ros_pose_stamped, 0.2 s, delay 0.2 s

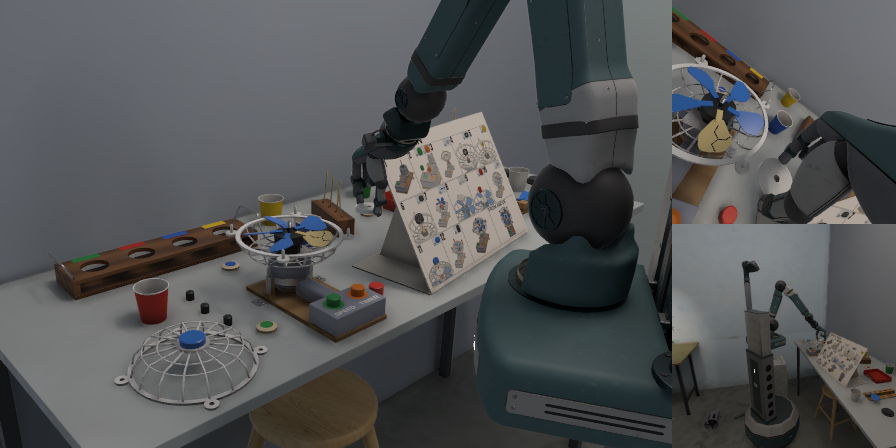R 383 -299 180, 1 0 -100, 70 -71 1, 27, tips 14 17 124, 15 74 125, 6 45 62. Base. Camera 123 785 580, 26 -89 -37, -96 -29 2
pose: {position: {x: 0.3827, y: -0.2989, z: 0.1796}, orientation: {x: 0.924, y: 0.381, z: 0.004, w: 0.002}}
gripper: {position: 0.0269}
thumb: {thumb_x: 0.0141, thumb_y: 0.0175, thumb_z: 0.1242}
index: {index_x: 0.0154, index_y: 0.0736, index_z: 0.1254}
middle: {middle_x: 0.0062, middle_y: 0.0452, middle_z: 0.0622}
base: {forward: 0.0000, left: 0.0000, turn_left: 0.000}

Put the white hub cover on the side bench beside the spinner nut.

pose: {position: {x: 0.3647, y: -0.3055, z: 0.0964}, orientation: {x: 0.930, y: 0.367, z: 0.001, w: 0.000}}
gripper: {position: 0.0118}
thumb: {thumb_x: 0.0153, thumb_y: 0.0312, thumb_z: 0.1222}
index: {index_x: 0.0163, index_y: 0.0609, index_z: 0.1224}
base: {forward: -0.0001, left: 0.0000, turn_left: 0.000}
